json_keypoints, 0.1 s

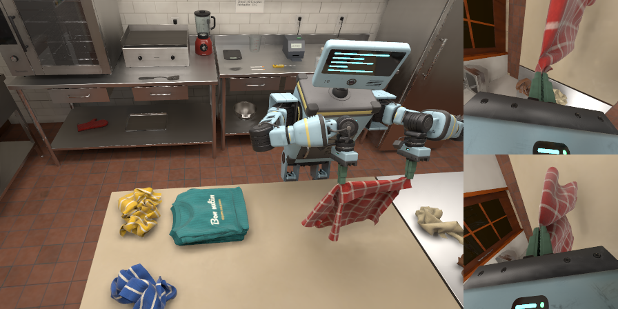R 486 -134 1231, 44 0 -90, -90 -1 -44, 2. L 486 139 1235, 43 0 -90, -90 0 -43, 2. Base. Camera 1165 -648 2004, -74 10 -67, 11 99 3
{"right": {"points": [432.9, -133.7, 1338.7, 495.5, -133.7, 1235.8, 475.9, -133.9, 1226.2]}, "left": {"points": [434.0, 139.3, 1343.3, 475.8, 139.2, 1230.3, 495.6, 139.2, 1239.7]}, "base": [0.0, 0.0, 0.000]}

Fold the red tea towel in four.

{"right": {"points": [432.7, -133.8, 1339.6, 494.8, -133.7, 1236.4, 476.6, -133.9, 1227.5]}, "left": {"points": [433.8, 139.2, 1343.3, 476.7, 139.2, 1230.8, 494.7, 139.2, 1239.5]}, "base": [0.0, 0.1, 0.000]}
